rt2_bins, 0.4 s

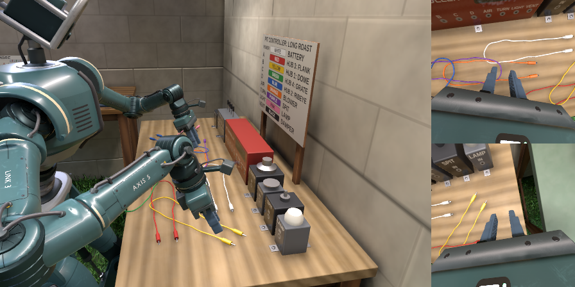R 447 -317 142, 41 1 -91, 1 -100 0, 26. L 459 193 124, 38 -15 -91, -37 -93 0, 26. Base. Camera 350 -854 579, 16 90 -40, 99 -17 1

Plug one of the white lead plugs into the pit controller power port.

0 128 128 128 128 128 128 195 135 69 119 128 128 51 194 128 128 128
